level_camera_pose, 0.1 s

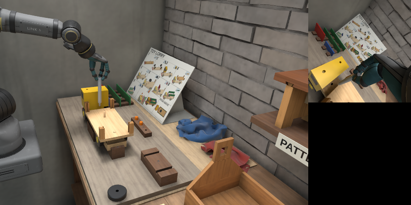R -200 339 973, 0 100 0, 78 0 63, 6, tips 13 28 104, 20 44 106, 5 50 105. Camera 576, 2 41 91, 100 -6 0
R450585493500600500578500563006t500500500i500500500m500500500

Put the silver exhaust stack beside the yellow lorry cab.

R448592494500600500575500566000t501504499i500499499m500497499
